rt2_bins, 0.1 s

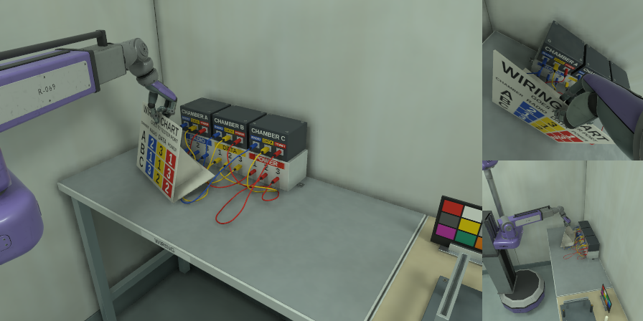R 632 275 978, -24 4 -97, 95 -18 -24, 3, tips 15 39 122, 24 59 122, 6 55 123, -8 31 79, -18 32 70. Base. Camera 7 -732 1423, 62 64 -46, 71 -70 -2

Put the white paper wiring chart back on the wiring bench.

0 128 128 128 128 128 128 250 128 128 128 128 126 128 128 128 128 128 128 128 128 128 128 128 128 128
